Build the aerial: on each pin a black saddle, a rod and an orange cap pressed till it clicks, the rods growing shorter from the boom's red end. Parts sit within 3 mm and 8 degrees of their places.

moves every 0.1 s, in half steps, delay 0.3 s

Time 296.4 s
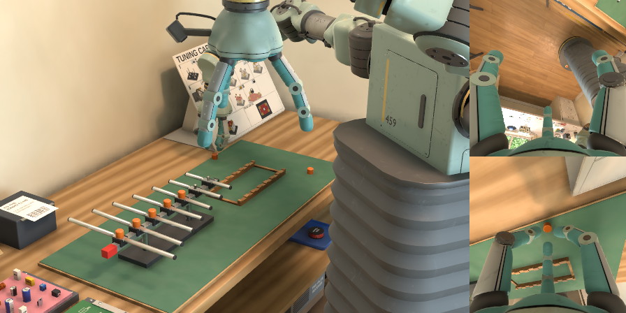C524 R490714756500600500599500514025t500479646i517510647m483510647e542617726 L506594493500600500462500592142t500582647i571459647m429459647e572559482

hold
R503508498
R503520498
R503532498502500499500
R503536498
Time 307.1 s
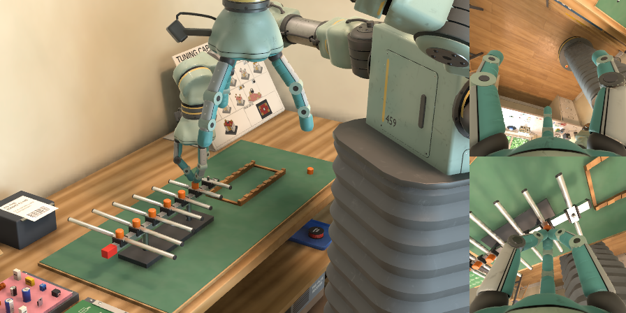C524 R481695664500600500600500496000t500492648i507504648m493504648e524617717 L506594493500600500462500592142t500582647i571459647m429459647e572559482

R502502499
R502506499
R502512499t500505498
R504516500
R504520500
R503524501
R503526501499500498500
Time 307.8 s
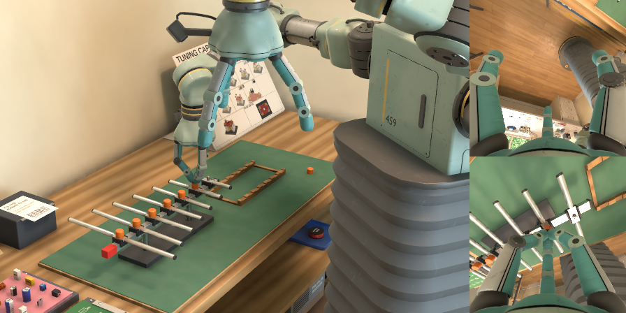C524 R480696664500600500600500496000t500493647i507504648m494504648e524618716 L506594493500600500462500592142t500582647i571459647m429459647e572559482

R501526502t500505497i494497497m506497497
hold
hold
Rt500508496i489495495m510495495
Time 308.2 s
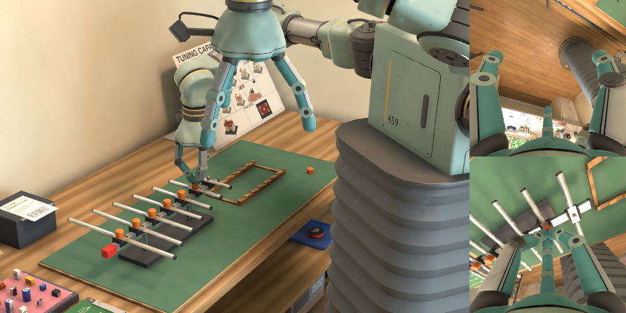C524 R481696664499600500600501496000t500492647i507503647m495503647e524618716 L507594492500600500462500592142t500582647i571459647m429459647e572559482

Rt500512494i485493492m514492492
Rt500511495i486494493m513493493
R502512503t500509495i489495494m511494494
R502494503t500500498i498500498m501499498
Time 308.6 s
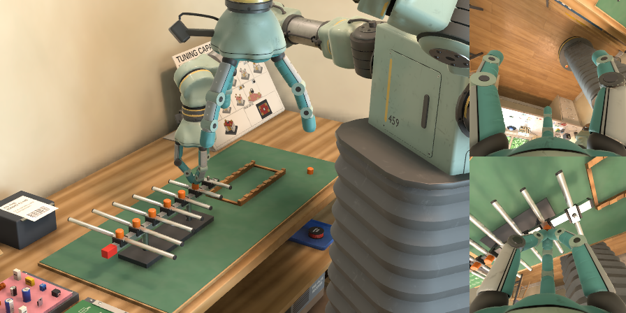C524 R481696664500600500600500496000t500492647i507502646m495503647e524618716 L507594492500600500462500592142t500582647i571459647m429459647e572559483

R503474505t500490499i508506500m491505500
R507456507t500487500i511508501m487507501
R528448523
R559456546i506504501m493504501
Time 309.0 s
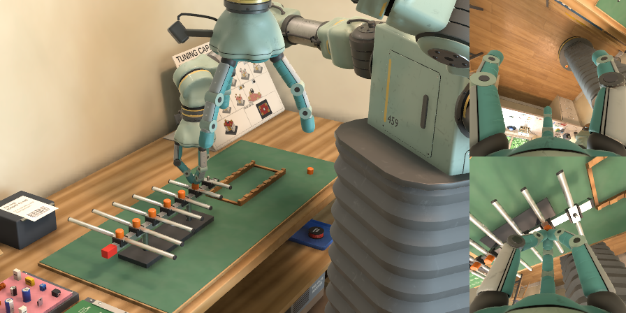C524 R481697664500600500600500496000t500492647i507502646m495503646e524618716 L507595492500600500462500592142t500582647i571459647m429459647e572559483

R589472572
R607486591
R617494604e638470561
R620500607e650470554
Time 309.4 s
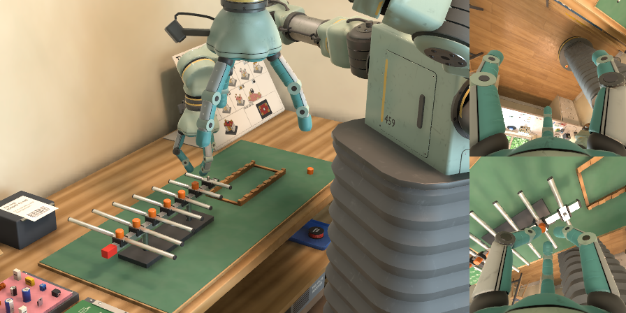C524 R484690668500600500600500496024t500479647i517510647m483510647e528616719 L506594493500600500462500592142t500582647i571459647m429459647e573559482

R621504609e658472544
R622508608
R624514607
R624522607
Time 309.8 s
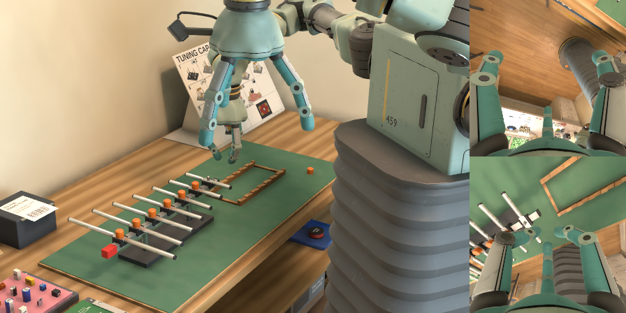C524 R501690683500600500600500496025t500479647i518510647m483510647e548611729 L506594493500600500462500592142t500582647i571459647m429459647e572559482

R624528607e644468499
R621536606e633472491
R620542607e624482485
R617548604e611484482
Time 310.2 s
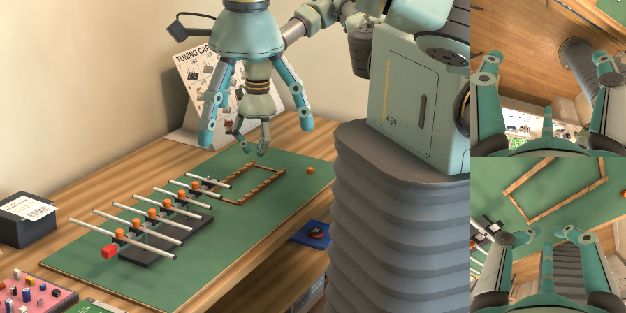C524 R519692699500600499600500496025t500479647i518510647m483510647e572606733 L506594493500600500462500592142t500582647i571459647m429459647e572559483

R617552604e604494479
R616556602
R608558593
R590560579
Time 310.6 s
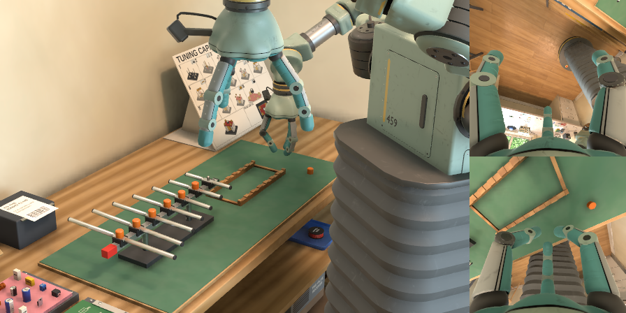C524 R537699716500600499600500496025t500479647i518510647m483510647e592602731 L506594493500600500462500592142t500582647i571459647m429459647e572559483

R567554555
R539546533
R521534515
R508522505
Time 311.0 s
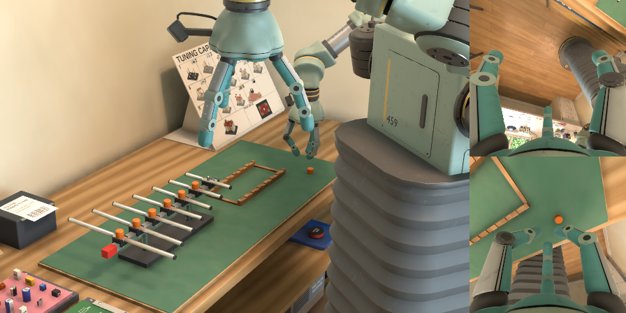C524 R551707728500600499600500496025t500479647i518510647m483510647e605603728 L506594493500600500462500592142t500582647i571459647m429459647e572559483

hold
hold
hold
hold
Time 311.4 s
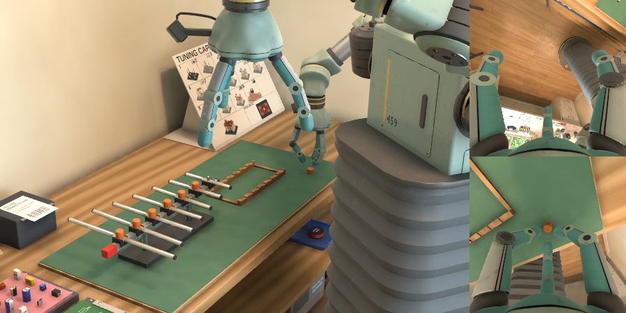C524 R555714733500600499600500496025t500479647i518510647m483510647e606606728 L506594493500600500462500592142t500582647i571459647m429459647e572559483

hold
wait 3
R503498501
hold
hold
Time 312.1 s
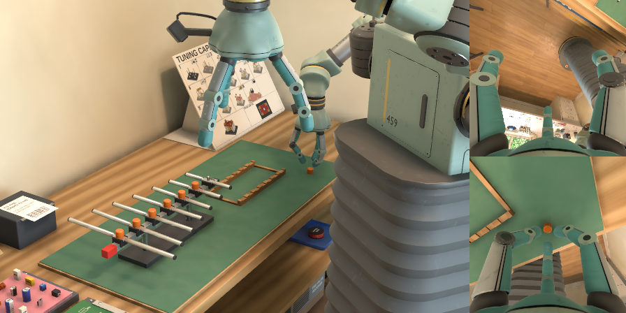C524 R555714733500600500600500496025t500479647i518510647m483510647e606607728 L506594493500600500462500592142t500582647i571459647m429459647e572559483

hold
R502510499
R503522501
R503534501e493530504
R503538501e495536503
R502528499
hold
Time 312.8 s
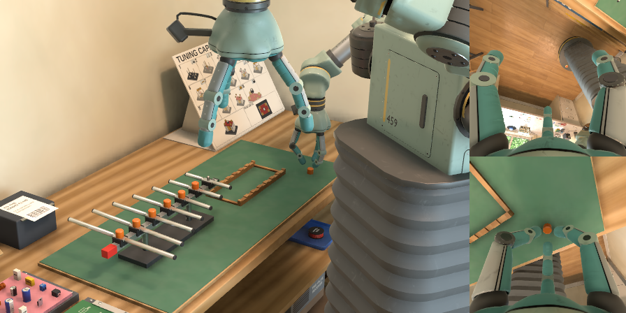C524 R555715733500600500600500496025t500479647i518510647m483510647e606607728 L506594493500600500462500592142t500582647i571459647m429459647e572559483

R502506499
hold
hold
hold
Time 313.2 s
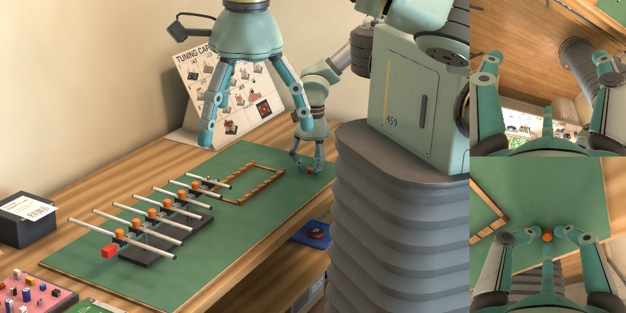C524 R555721733500600500600500496025t500479647i518510647m483510647e605612728 L506595493500600500462500592142t500582647i571459647m429459647e572559483

Rt500504500i496497500m504497500
Rt500505500i495497500m505497500
Rt500505500m505497500
Rt500505500i495497500m506497500
Rt500505500i495497500m506497500
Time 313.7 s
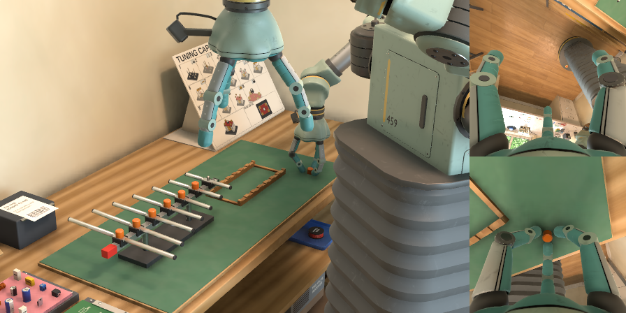C524 R555721733500600500600500496024t500480647i517510647m483510647e605612728 L506594493500600500462500592142t500582647i571459647m429459647e572559483

Rt500502499i496498498m504498498
Rt500505497i492495495m508495495
Rt500509494i487493491m513492491
R502494499t500510495
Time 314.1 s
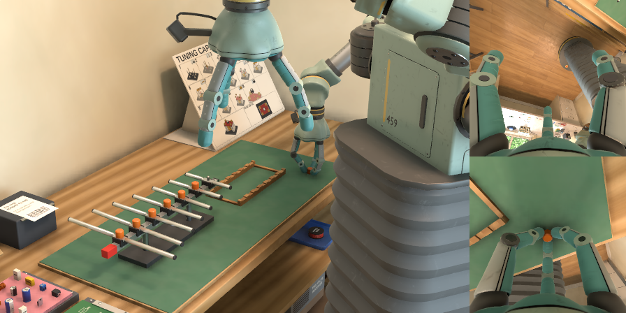C524 R555721733500600500600500496014t500485647i513507648m488507648e605612728 L506594493500600500462500592142t500582647i571459647m429459647e572559483

R500476496i488494493
R491456489i489494494
R471436471
R447426452501500502500
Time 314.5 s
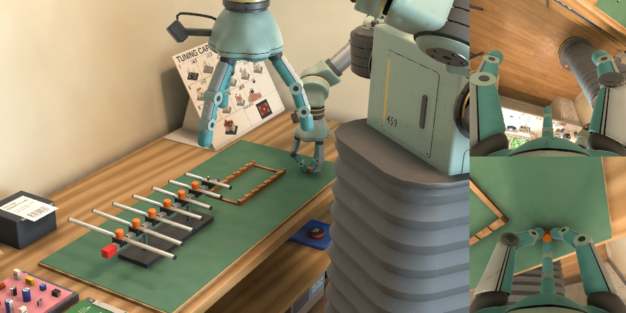C524 R555721733500600500600500496012t500485646i511506646m488506647e605612728 L506594493500600500462500592142t500582647i571459647m429459647e572559483

R423420432e455466511
R408420418e438478514
R396420411e426486517
R393424406e413492518
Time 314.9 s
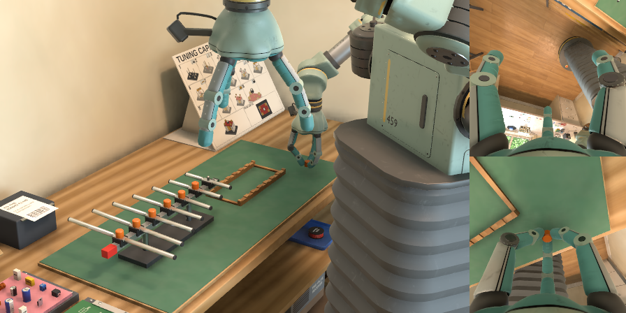C524 R552714730500600500600500496012t500485646i512506646m488506647e604607729 L506594493500600500462500592142t500582647i571459647m429459647e572559483

R391428405e400502517
R390434401e387506515
R386444398e374516512
R384454398e359526504
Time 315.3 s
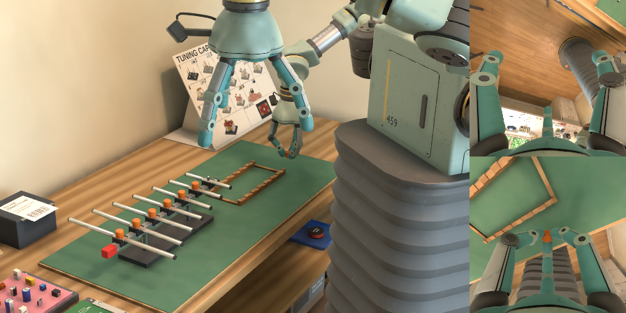C524 R537702718500600500600500496012t500485646i512506646m488506647e594604731 L506594493500600500462500592142t500582647i571459647m429459647e572559483

R382468394e348530497
R380482395e338536484
R379490394e334538475
R382494394
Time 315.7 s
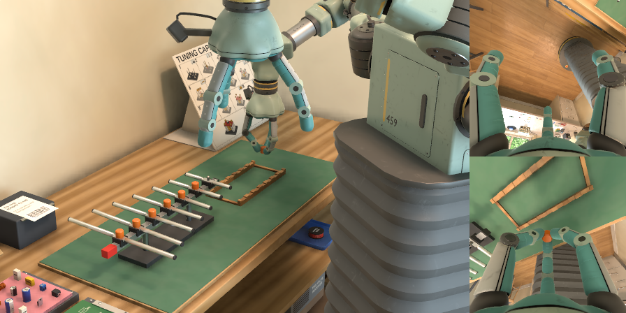C524 R520694703500600500600500496012t500485646i512506646m488506647e577606733 L506594493500600500462500592142t500582647i571459647m429459647e572559482

R392496404
R411498419
R436502441
R460506461
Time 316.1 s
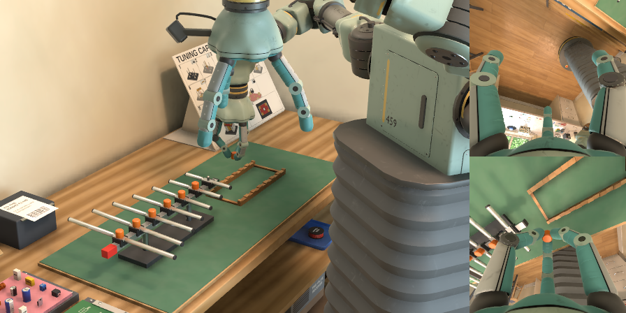C524 R501692688500600500600500496012t500485646i512506646m488506647e553611730 L506594493500600500462500592142t500582647i571459647m429459647e572559483

R480508479
R494506490
hold
R502500499
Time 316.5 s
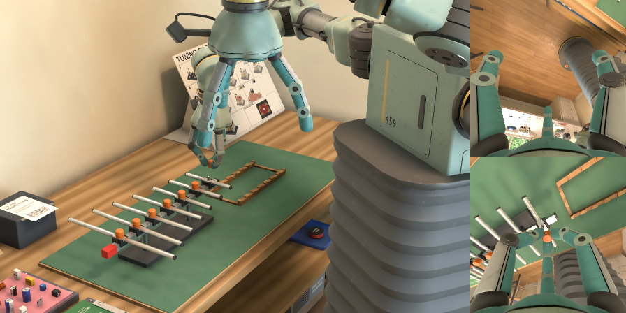C524 R489692677500600500600500496012t500485646i512506646m488506647e538614725 L506594493500600500462500592142t500582647i571459647m429459647e572559482

hold
hold
hold
hold
